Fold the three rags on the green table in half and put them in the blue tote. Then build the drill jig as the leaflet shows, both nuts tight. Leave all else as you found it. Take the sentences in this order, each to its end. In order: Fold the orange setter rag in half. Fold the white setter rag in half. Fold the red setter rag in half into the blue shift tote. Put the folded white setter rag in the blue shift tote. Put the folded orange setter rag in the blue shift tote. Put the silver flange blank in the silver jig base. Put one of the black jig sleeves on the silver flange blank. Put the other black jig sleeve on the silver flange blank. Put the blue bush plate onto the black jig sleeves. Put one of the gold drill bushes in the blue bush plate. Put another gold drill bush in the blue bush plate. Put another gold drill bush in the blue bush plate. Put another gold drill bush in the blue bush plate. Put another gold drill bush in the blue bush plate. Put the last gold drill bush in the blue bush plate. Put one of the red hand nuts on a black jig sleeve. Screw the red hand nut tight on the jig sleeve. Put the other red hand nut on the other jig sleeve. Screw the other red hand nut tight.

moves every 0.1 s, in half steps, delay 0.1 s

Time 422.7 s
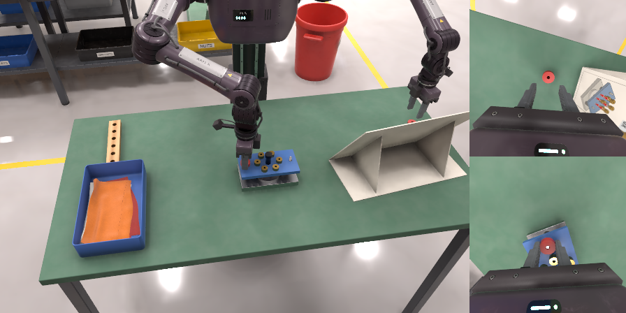C546 R505735469500600500515500599029e441636490 L664739535500600500530500405045e639627591

R498498502500510500500
R498498502500510500500
R498498502498510500500
R498498502498510500500
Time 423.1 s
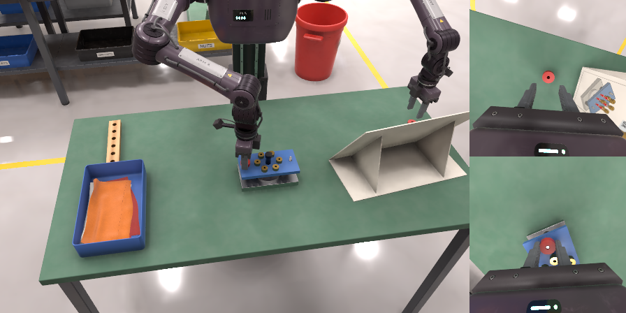C546 R505735469500600501519500598030e441637490 L664739535500600500530500405045e639627591

R500498502500510500500
R497498504500510500500
R498498502500508500500
R497498504500508500500
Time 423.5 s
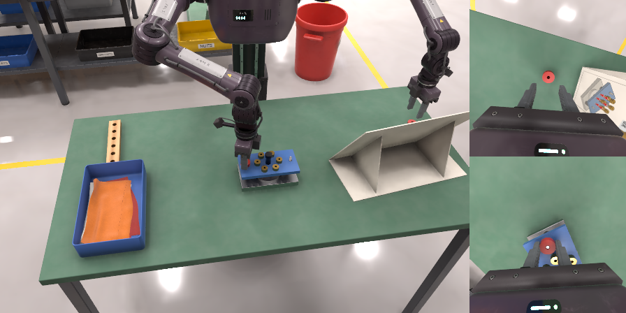C546 R505735469500600500524500597030e441637490 L664739535500600500530500405045e639627591

R499498504500510500500
R499498504500514500500
R497498504500518500500
hold
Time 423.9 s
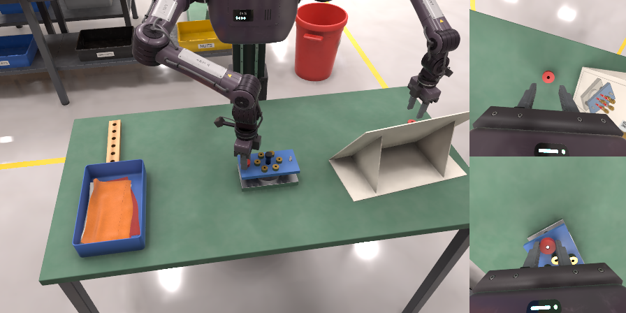C546 R505735469500600500529500596031e441638490 L664739535500600500530500405045e639627591

R497498504500506500500
hold
hold
R497498504500510498500
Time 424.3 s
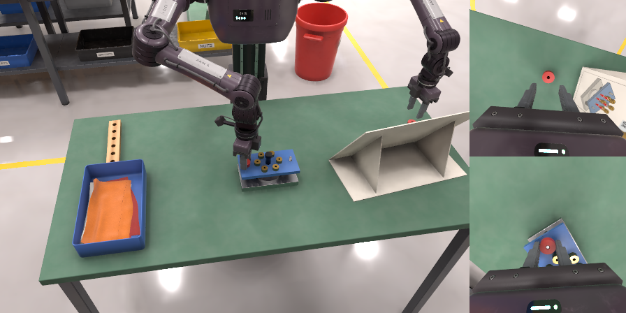C546 R505735469499600500534500594031e440638490 L664739535500600500530500405045e639627591

R497498504500516498500
R497500504500518500500
R499500504500518500500
R499500504500518500500
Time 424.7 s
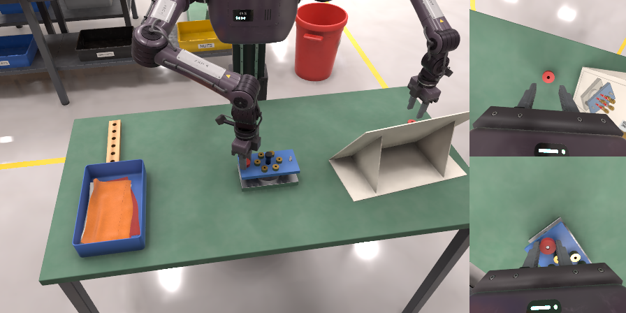C546 R505735469500600500542500591031e440639491 L664738535500600500530500405045e639627591

R497498504502518500500
R497498504502518500500
R499498504500518500500
R499498504500518500500
